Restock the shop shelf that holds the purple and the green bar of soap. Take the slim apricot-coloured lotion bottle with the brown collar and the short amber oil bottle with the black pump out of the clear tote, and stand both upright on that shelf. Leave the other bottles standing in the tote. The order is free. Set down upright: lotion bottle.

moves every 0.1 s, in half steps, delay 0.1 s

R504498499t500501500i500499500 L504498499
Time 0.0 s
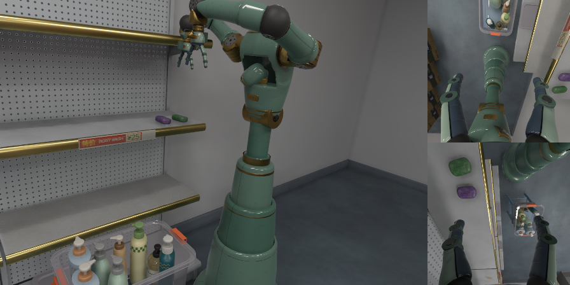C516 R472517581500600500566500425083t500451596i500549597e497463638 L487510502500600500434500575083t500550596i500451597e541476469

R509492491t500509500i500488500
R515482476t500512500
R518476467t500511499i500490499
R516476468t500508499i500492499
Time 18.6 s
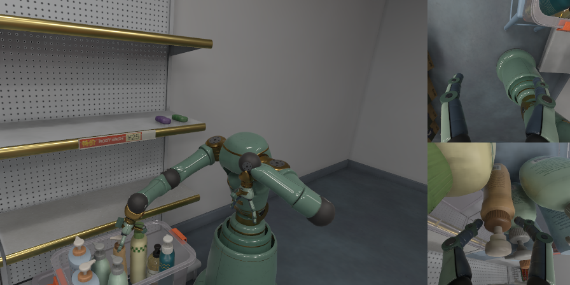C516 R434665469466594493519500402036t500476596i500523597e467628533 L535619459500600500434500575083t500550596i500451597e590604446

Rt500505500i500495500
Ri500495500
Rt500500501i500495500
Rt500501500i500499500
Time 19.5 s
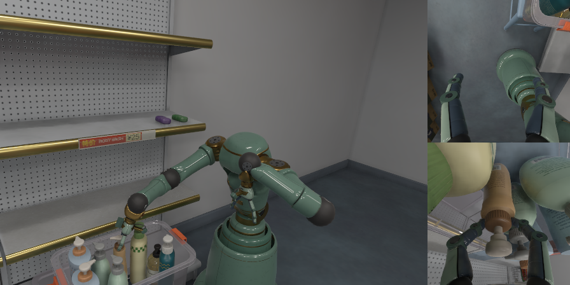C516 R434665469466594493519500402025t500481596i500517597e467628533 L535619459500600500434500575083t500550596i500451597e590604446

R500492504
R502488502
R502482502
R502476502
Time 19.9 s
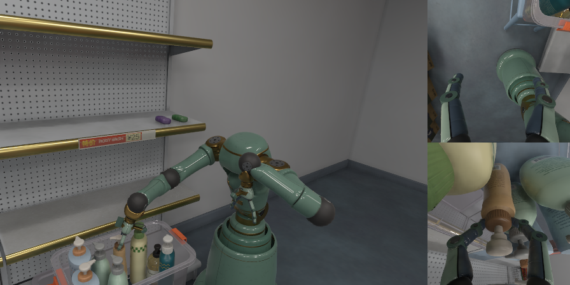C516 R434664469466594494519500402025t500481596i500517597e467628533 L535619459500600500434500575083t500550596i500451597e590604446

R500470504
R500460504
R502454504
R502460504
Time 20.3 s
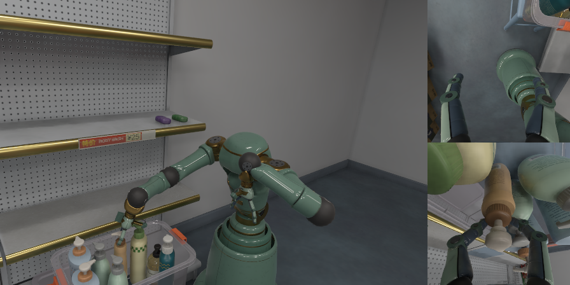C516 R434657469466594493519500402007t500490594i500507594e466625533 L535619459500600500434500575083t500550596i500451597e590604446

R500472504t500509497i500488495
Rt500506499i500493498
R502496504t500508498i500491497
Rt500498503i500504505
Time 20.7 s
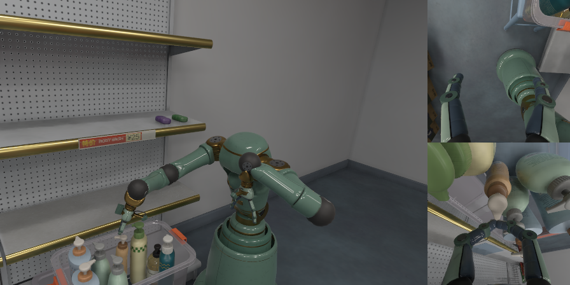C516 R434653469466594493519500402000t500494593i500501592e465623532 L535619459500600500434500575083t500550596i500451597e590604446

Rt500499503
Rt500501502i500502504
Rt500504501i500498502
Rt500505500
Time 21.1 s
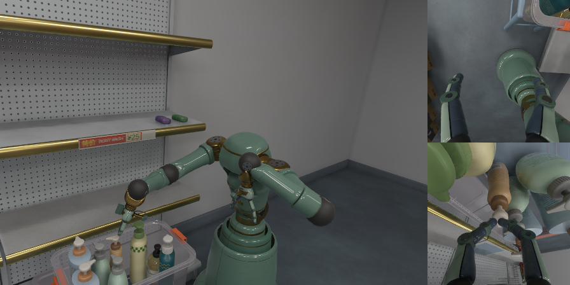C516 R434653469466594493519500402000t500494597i500504597e465623533 L535619459500600500434500575083t500550596i500451597e590604446

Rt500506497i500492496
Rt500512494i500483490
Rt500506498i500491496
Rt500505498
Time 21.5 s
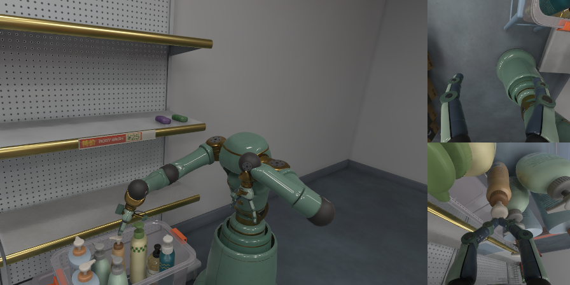C516 R434653469466594493519500402000t500496597i500503597e465623533 L535619459500600500434500575083t500550596i500451597e590604446

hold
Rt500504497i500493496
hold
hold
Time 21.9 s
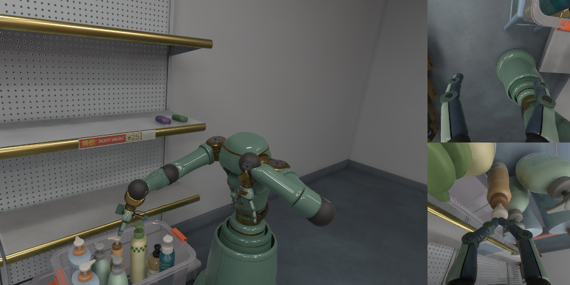C516 R434653469466594493519500402000t500496596i500503597e465623533 L535619459500600500434500575083t500550596i500451597e590604446

hold
Rt500502499i500495498
Rt500491501i500508501
Rt500478501i500523501
Rt500474500i500528500
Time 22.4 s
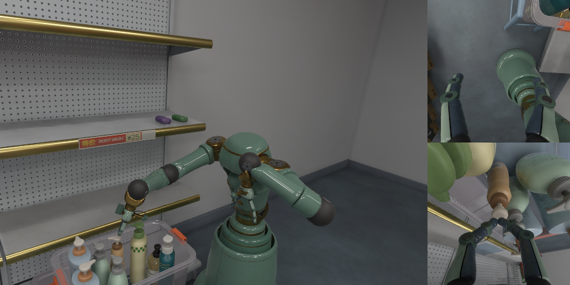C516 R434653469466594493519500402012t500487597i500509598e465623533 L535619459500600500434500575083t500550596i500451597e590604446

Rt500481499
Rt500491499
Ri500505499
hold
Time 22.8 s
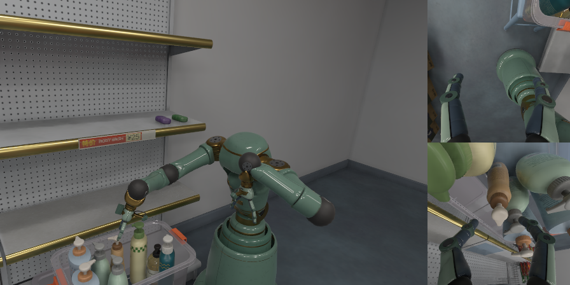C516 R434653469466594493519500402052t500468596i500531597e465623533 L535619459500600500434500575083t500550596i500451597e590604446

R500500502500500502500t500501500i500499500
R500506502498500506500i500499500
R502514502497500512500
R500520502497498516500
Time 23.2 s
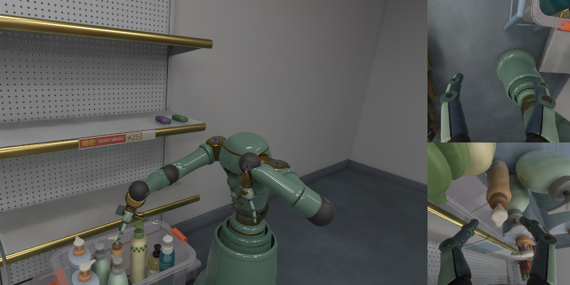C516 R434654469462592493519500402050t500469596i500530597e465625533 L535619459500600500434500575083t500550596i500451597e590604446

R498524500497498516500
R498524502497500510500
R498524502498500506500
R498524502
